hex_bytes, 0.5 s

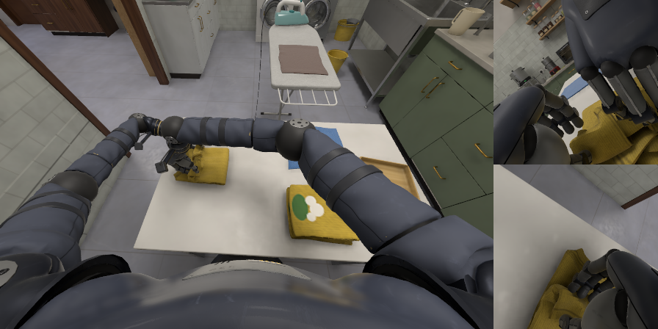R -210 540 319, 39 92 -2, -90 38 22, 28, tips 15 25 125, 21 68 126, 4 69 125, -12 69 121, -28 71 109. L -206 538 438, 55 83 -2, -83 55 4, 29, tips 15 -25 124, 21 -69 125, 4 -69 125, -13 -69 122, -28 -71 109. Base. Head 0 57. Camera 592, 0 84 54, 100 0 0

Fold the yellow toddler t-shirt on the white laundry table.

7D77C47896168517FF9D77FD7CB80080183C80080082C8018008208007FF83A80082E7C07A35697F580B9CA8058277FF8017D28007FF7CB8007FF7D48017FF7CD800800800800800800
